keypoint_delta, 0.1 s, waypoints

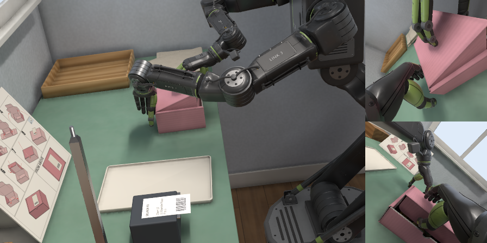R -79 711 1606, -40 91 -8, -90 -40 -18, 57, tips 15 11 124, 21 83 125, 4 84 125, -12 84 121, -26 83 111. L -207 767 1555, -10 99 -1, 3 -1 -100, 68, tips 15 -6 124, 21 -88 125, 4 -89 125, -12 -89 121, -27 -91 109. Base. Camera 1598, -6 46 89, 99 14 0

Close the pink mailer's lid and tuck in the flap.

R501501500491497499501498501t500504500i500500500m500500500r500500500l499503498 L500501500500499504501499495t500500500i501500500m500500500r500500500l500500500 B501500500
